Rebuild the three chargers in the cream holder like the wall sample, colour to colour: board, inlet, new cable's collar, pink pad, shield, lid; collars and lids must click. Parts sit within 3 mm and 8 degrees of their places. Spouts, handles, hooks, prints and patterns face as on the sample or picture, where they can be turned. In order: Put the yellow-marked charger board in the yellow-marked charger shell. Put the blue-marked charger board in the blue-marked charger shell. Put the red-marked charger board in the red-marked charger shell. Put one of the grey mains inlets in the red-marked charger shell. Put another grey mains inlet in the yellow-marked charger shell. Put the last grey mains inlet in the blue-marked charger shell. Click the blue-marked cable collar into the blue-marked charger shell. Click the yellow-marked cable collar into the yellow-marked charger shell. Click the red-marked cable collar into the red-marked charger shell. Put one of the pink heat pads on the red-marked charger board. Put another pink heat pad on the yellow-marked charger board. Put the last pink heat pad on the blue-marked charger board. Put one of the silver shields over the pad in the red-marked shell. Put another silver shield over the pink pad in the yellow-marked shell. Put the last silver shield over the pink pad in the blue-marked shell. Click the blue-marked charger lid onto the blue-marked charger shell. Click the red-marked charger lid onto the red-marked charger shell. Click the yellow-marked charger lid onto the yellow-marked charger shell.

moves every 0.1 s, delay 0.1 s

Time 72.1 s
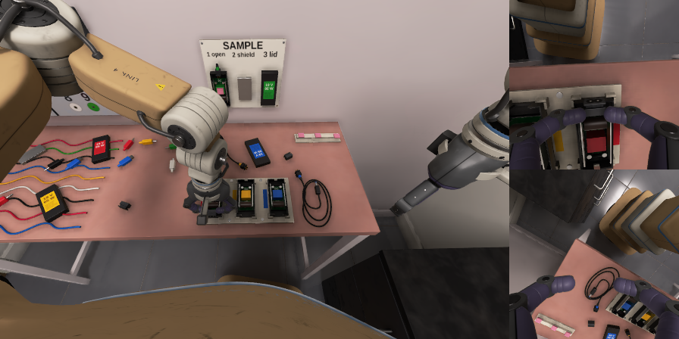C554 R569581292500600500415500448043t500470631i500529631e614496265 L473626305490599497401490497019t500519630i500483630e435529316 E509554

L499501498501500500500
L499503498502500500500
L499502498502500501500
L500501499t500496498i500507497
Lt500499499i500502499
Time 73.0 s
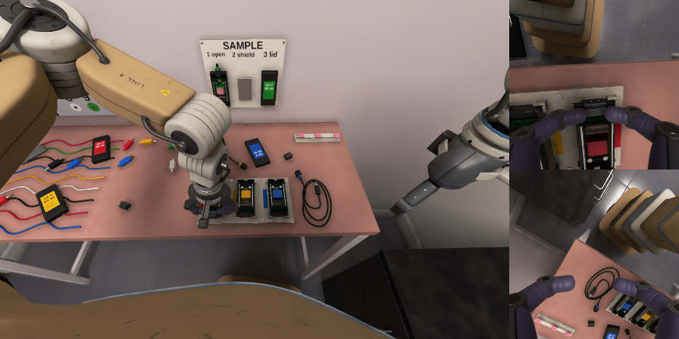C554 R569581292500600500415500448043t500470631i500529631e614496265 L473628305489599499401489497021t500521630i500483630e437530316 E509554

L499499499i500495501
Li500495502
Li500495502
Li500494502
hold
Li500494503
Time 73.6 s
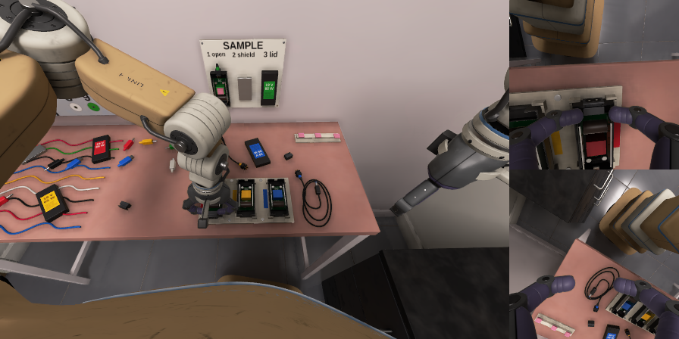C554 R569581292500600500415500448043t500470631i500529631e614496265 L473627305489599499401489497028t500525630i500480629e436530316 E509554

Li500494503
hold
hold
L500494499i500493503
L498486499
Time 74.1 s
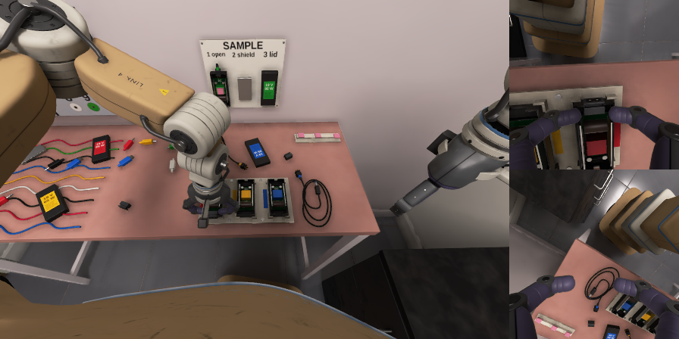C554 R569581292500600500415500448043t500470631i500529631e614496265 L473627305490599499401490497030t500525630i500478630e436530316 E509554

L487478501500501499500i500498501e485479497
L473473503500502499500i500503499e472468494
L459480504500504499500i500504498e457475493
L448488505500507498500e444489490
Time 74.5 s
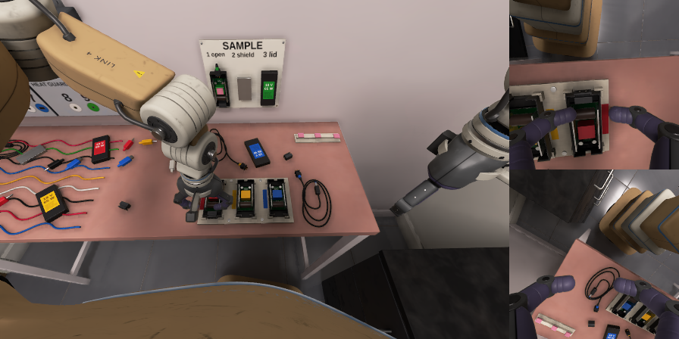C554 R569581292500600500415500448043t500470631i500529631e613496265 L467619306491600500400491498035t500525630i500473632e430521315 E509554

L444495506500509498500
L444498506500510498500
L444499506499511497500
L445499505499512497500
